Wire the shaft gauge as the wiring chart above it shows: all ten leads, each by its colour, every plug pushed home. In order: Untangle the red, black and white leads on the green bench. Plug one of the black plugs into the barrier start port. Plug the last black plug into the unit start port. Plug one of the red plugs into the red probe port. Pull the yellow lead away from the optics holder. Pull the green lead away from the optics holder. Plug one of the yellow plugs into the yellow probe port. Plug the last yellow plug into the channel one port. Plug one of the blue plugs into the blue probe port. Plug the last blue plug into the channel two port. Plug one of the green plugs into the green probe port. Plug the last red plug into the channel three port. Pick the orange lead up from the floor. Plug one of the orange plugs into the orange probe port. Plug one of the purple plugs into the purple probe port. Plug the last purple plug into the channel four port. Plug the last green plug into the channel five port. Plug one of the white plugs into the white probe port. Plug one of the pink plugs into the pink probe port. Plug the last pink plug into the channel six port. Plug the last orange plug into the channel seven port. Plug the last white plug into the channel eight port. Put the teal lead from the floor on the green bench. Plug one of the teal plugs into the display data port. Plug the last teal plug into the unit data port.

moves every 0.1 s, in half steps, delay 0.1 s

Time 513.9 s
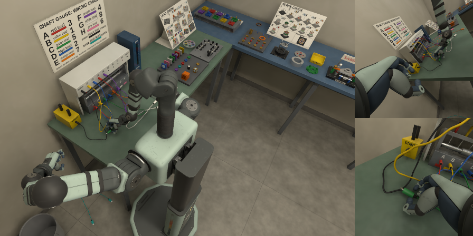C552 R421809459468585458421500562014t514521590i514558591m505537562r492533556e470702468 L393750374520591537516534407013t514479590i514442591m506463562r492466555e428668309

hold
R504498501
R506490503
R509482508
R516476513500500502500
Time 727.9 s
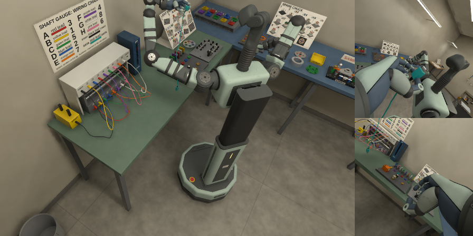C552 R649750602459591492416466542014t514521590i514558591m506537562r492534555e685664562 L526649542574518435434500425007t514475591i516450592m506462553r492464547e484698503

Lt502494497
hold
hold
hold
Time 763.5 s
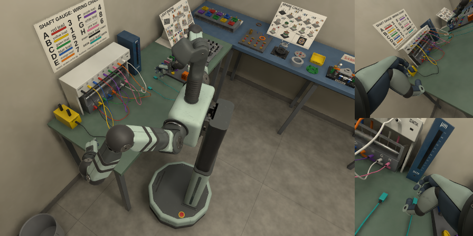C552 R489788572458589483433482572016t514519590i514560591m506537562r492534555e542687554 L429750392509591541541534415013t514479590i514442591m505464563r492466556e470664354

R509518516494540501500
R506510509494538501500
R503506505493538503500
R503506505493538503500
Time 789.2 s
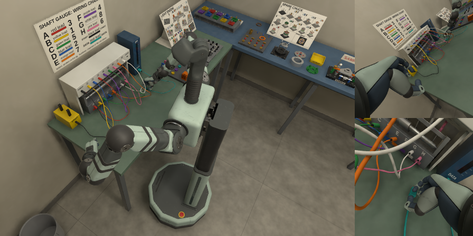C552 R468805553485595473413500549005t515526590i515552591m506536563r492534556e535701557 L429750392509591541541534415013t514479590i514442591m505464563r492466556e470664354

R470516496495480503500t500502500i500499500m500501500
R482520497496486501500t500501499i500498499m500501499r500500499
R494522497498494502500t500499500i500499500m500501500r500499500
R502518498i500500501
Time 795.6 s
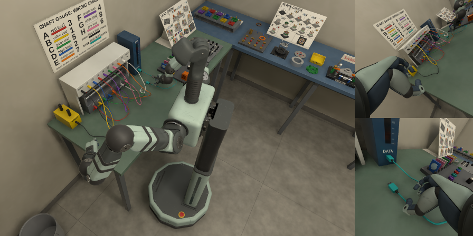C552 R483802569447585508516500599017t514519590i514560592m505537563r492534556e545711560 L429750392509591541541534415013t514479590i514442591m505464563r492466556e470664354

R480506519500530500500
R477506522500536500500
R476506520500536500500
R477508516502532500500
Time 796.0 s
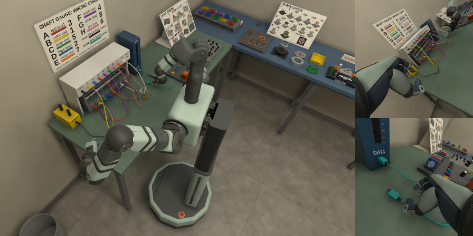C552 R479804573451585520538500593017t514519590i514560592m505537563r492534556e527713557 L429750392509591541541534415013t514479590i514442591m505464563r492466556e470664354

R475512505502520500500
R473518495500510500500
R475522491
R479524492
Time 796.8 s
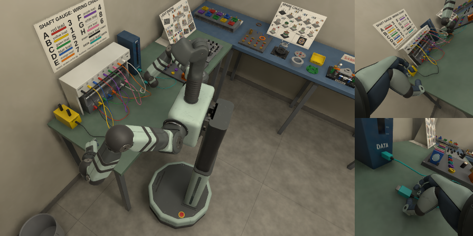C552 R471811572453585525547500588017t514519590i514560591m505537563r492534556e513719551 L429750392509591541541534415013t514479590i514442591m505464563r492466556e470664354

hold
R502502500500500500500i499499500
R502502498
R507494497i499499501
R511484494
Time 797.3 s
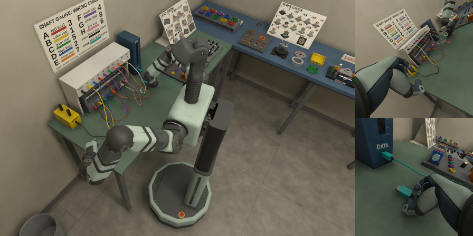C552 R471811572453584525547500588016t514519590i514560591m505537563r492534556e513719551 L429750392509591541541534415013t514479590i514442591m505464563r492466556e470664354

R514472491501498504500
R513466484505496507500e504480501
R512468482506494511500i500500499e498478500
R505472483506492513500e496480499
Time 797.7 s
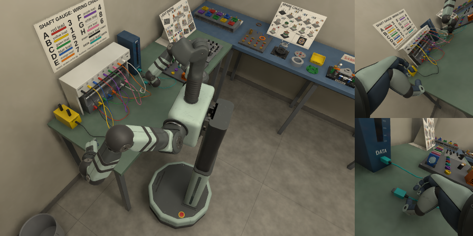C552 R473805570450583525545500589016t514519590i514559592m505537563r492534556e515716552 L429750392509591541541534415013t514479590i514442591m505464563r492466556e470664354

R502482488504494509500e500490498
hold
hold
hold
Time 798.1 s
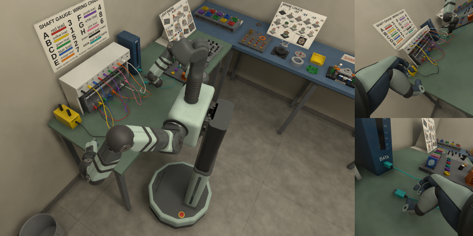C552 R473802568445579526542500591016t514519590i514559591m505537563r492534556e515714552 L429750392509591541541534415013t514479590i514442591m505464563r492466556e470664354

R502500509498500498500
R502502519497500493500
R502504529496500491500
R502506531494500489500
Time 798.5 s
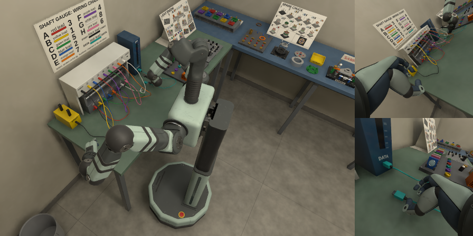C552 R473803572448582524542500591016t514519590i514559591m505537563r492534556e517713553 L429750392509591541541534415013t514479590i514442591m505464563r492466556e470664354

R495508524496500491500
R487510514497500495500
R480516500498500498500
R477518493
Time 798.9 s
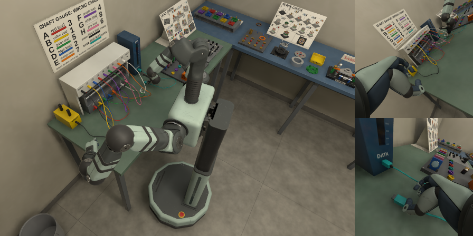C552 R471806575452585522542500591016t514519590i514559591m505537563r492534556e516713552 L429750392509591541541534415013t514479590i514442591m505464563r492466556e470664354

R480520490
R485520493
R493522495
R496524499
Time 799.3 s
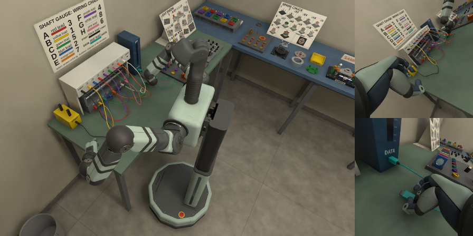C552 R467808573451584522542500591013t516522587i514559591m505537563r492534556e511716550 L429750392509591541541534415013t514479590i514442591m505464563r492466556e470664354

R499522504t497496504
R501520504t496494505
Rt495494506
Rt495493506
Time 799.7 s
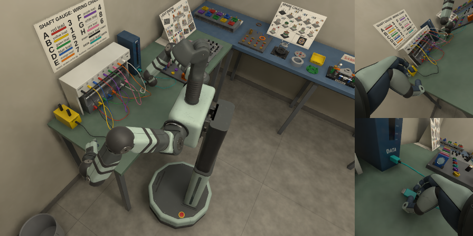C552 R467809572451584522542501591015t516521587i514559591m505537563r492534556e511716550 L429750391509591541541534415013t514479590i514442591m505464563r492466556e469665354

Rt494494506
Rt499500501
hold
hold
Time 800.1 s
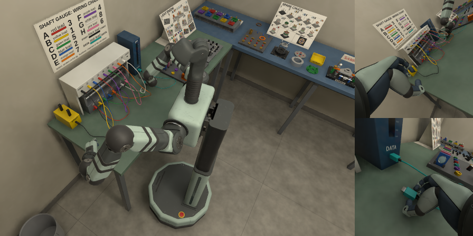C552 R467810573451585522542501591018t514517591i514559591m505537563r492534556e511717550 L429750392509591541541534415013t514479590i514442591m505464563r492466556e470664354

Rt499501501
R504504503
R504498503
R504488503i500501501
R504472503
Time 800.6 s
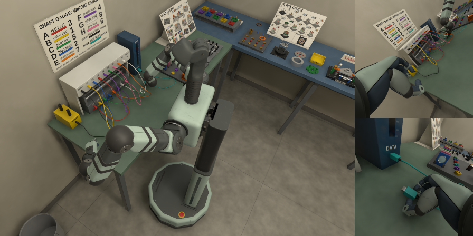C552 R467810573452585522542500591017t514518591i514559591m505537563r492534556e511716550 L429750392509591541541534415013t514479590i514442591m505464563r492466556e470664354

R502458500
R502454498t501501499
R502460498
R502472500t501500499
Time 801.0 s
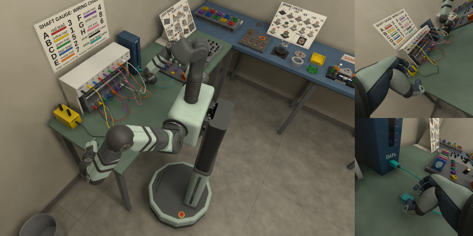C552 R467803573452585522542500591017t513519591i514560592m505537563r492534556e513711551 L429750392509591541541534415013t514479590i514442591m505464563r492466556e470664354

R502486500
hold
hold
hold
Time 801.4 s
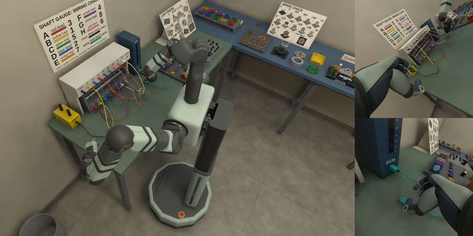C552 R467800573452585522542500591017t514519590i514560592m505537563r492534556e514710551 L429750392509591541541534415013t514479590i514442591m505464563r492466556e470664354

hold
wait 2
R500510500500498500500t500499500i500501499
R498522498
R499530496500498500500
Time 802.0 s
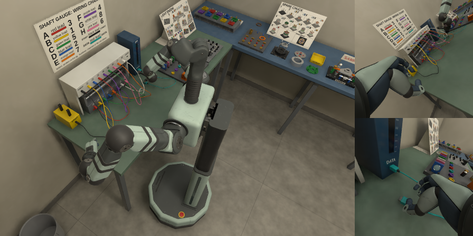C552 R467801573452585522541500591018t514518590i514561591m505537563r492534556e513711551 L429750392509591541541534415013t514479590i514442591m505464563r492466556e470664354

R501530496500498500500
R500528498
R502526498
R502522500
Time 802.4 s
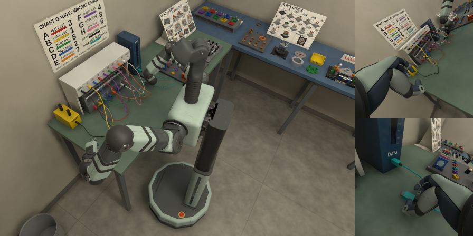C552 R466808573451585521540500591018t514518590i514561591m505537563r492534556e511715550 L429750392509591541541534415013t514479590i514442591m505464563r492466556e470664354

R502518500
hold
R502502498
hold
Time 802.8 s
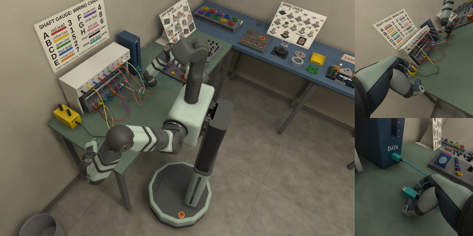C552 R466811573451585521540500591018t514518590i514561591m505537563r492534556e510716549 L429750392509591541541534415013t514479590i514442591m505464563r492466556e470664354

hold
Rt499501501i499499501
R502498498t500505501i500496501
Rt500505500
R502500500i501495500
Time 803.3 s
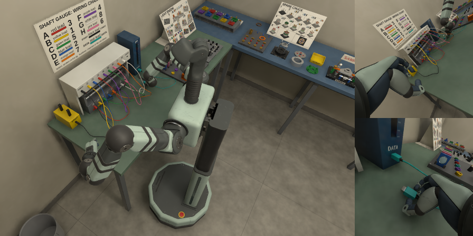C552 R466810573451585521540500591015t514520591i514559592m505537563r492534556e510716549 L429750392509591541541534415013t514479590i514442591m505464563r492466556e470664354

Ri501495500
Rt500501500i501495500
Rt500502500i500495500
R504498501t500503500i500495500
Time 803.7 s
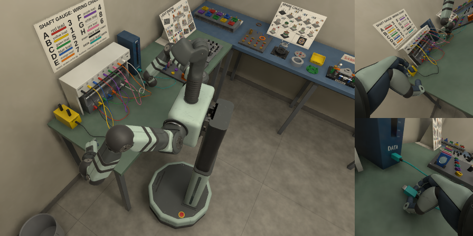C552 R466811573451585521540500591009t515523590i515554592m505537563r492534556e510716549 L429750392509591541541534415013t514479590i514442591m505464563r492466556e470664354

R509490508t500499500i500499500
R513480515t500504498i501495497m500500499r500500499e526490511
R518474522t501510496i502490495m500500497r500500497
R522472525t500507497i501493496
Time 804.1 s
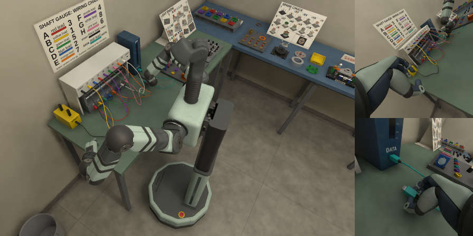C552 R467809574452585521540500591008t514524591i515551592m505537562r492534555e513715551 L429750392509591541541534415013t514479590i514442591m505464563r492466556e470664354

R520476520t500505498i501494498m500500497r500500498
R515480515m500500497r500500498
R511488508r500500498
Ri501494497m500500497r500500498
